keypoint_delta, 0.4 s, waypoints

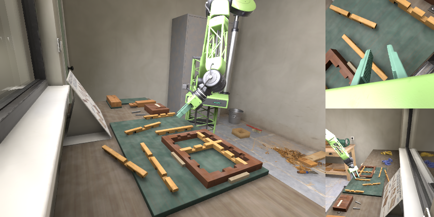R 93 282 814, -63 77 10, 16 0 99, 36. Base. Camera 365, 1 29 96, 100 -5 0

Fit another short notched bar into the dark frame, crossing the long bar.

R431496644535502430482502426 B500500500
